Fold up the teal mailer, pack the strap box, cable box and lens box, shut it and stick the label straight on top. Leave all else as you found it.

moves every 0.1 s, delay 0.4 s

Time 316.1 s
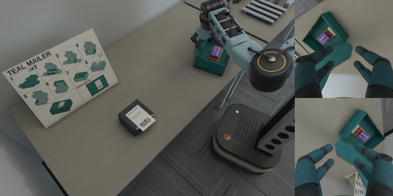C554 R604652527480593469535477409044t519470631i519530631m481530631r481470631e691613536 L558652439513593534406522476045t519531631i519470631m481470631r481530631e576602348

R481495492509462509500 L495495519502538512500
R487497494506473507500 L497496513501527509500
R494498497
hold
hold
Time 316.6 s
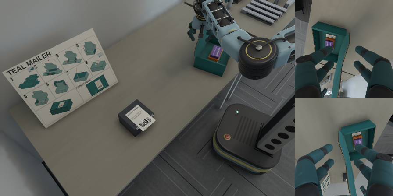C554 R595650525485595472583496444044t519470631i519530631m481530631r481470631e679612535 L555650448514595528406504535045t519531631i519470631m481470631r481530631e572602360

L501500499501500500500
hold
hold
hold
hold
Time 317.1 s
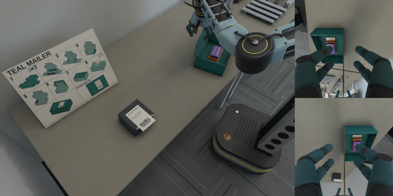C554 R593650524486595472589500454044t519470631i519530631m481530631r481470631e677611534 L555650449514595527411500546045t519531631i519470631m481470631r481530631e572601362

hold
R502498499 L502499500
hold
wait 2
R500504498t500501499 L501504500t500499500i500501500
R498508496500499499500t500505499i500493499m500493499r500507499 L502509501499500499500t500495499i500507499m500507499r500493499
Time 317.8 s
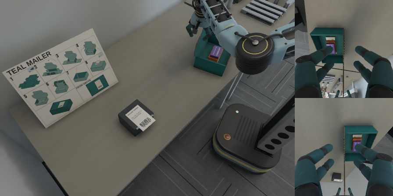C554 R594650524486595472589500454044t519470631i519530631m481530631r481470631e677611535 L555650450514595527411500546045t519531631i519470631m481470631r481530631e572602362

R497512495t500504500i500496500m500496500r500504500 L502512502t500495500i500505500m500505500r500495500
R497514495500499499500t500503500i500495500m500495500r500505500 L502513502499499498500t500493498i500510498m500511498r500490498
R497518493500500499500t500511498i500483496m500483496r500517496 L503517504t500485496i500522493m500522493r500478493
R497522492t500504499i500494499m500494499r500506499 L505522505t500500501i500499500m500499500r500501500
R498525491t500498501i500503501m500503501r500497501 L505525506t500505502i500493502m500493502r500506502
R498525492 L505525506
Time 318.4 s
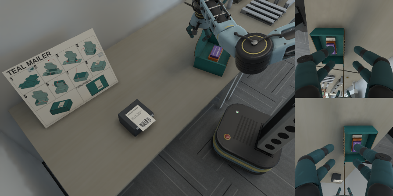C554 R593653523487595472589499455036t519474631i519526630m481526630r481474630e676612534 L555653450515595527411501546035t519526631i519475631m481474631r481526631e572603363

R499517494t500496501 L504518504
L502509502
hold
R501500499t500505500i500495500m500495500r500505500 Lt500494500i500505500m500505500r500495500
Rm500495500r500505500
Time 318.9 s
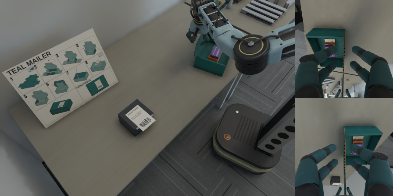C554 R591663520488595472589498454032t519475631i519523631m481523631r481476631e674616531 L557663453516595526411503545033t519525631i519476631m481476631r481524631e573607366

Rt500505500i500495500m500495500r500505500 Lt500494500i500505500m500505500
Rt500505500i500495500m500495500r500505500 Lt500494500i500505500m500505500r500495500
Rt500505500i500495500m500495500r500505500 Lt500494500i500505500m500505500r500496500
Rt500505500i500495500m500495500r500505500 Lt500494500i500505500m500505500r500496500
Rt500505500i500495500m500495500r500505500 Lt500494500i500505500m500505500r500495500
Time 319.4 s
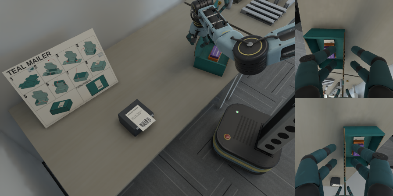C554 R591664519488595472589498454026t519479631i519521631m481521631r481479631e675616531 L557664453516595526411502545026t519521631i519479631m481479631r481521631e573607366

Rt500505500i500495500m500495500r500505500 Lt500494500i500505500m500505500
Rt500505500i500495500m500495500r500505500 Lt500494500i500505500m500505500r500496500
Rt500505500i500495500m500495500r500505500 Lt500494500i500505500m500505500r500496500
Rt500505500i500495500m500495500r500505500 Lt500495499i500505500m500505500r500496500
Rt500505500i500495500m500495500r500505500 Lt500499499i500505500m500505500r500496500
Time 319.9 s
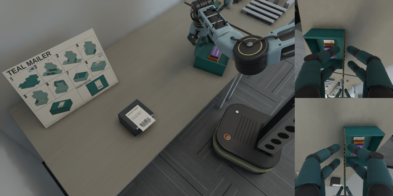C554 R591664519488595472589498454012t519486631i519514631m481514631r481485631e675616531 L557664453516595526411502545010t519512631i519486631m481486631r481515631e573607366

Rt500504500i500495500m500497500r500505500 Li500500499m500501500r500495500
Rt500505498i500493497m500493497r500506497 Li500500499
Rt500513493i500480489m500481490r500518490 Li500502499m500502499r500500499
Rt500520487i500470479m500470480r500528481 Lt500491496i500516494m500515493r500488494
Rt500521486i500468477m500468478r500530479 Lt500483491i500527485m500527484r500477486
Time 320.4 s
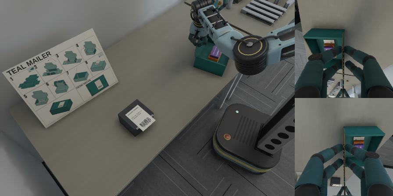C554 R591664519488595472589498454000t519493632i519509632m481509632r481492631e674616531 L557664453516595526411502545000t519507631i519491632m481491631r481509631e573607366

Lt500478486i500533478m500533477r500469479
Rt500520488m500470479 Lt500478487i500531479m500531479
Ri500469478
hold
hold
R503499498500508500500 L504499499500492501500
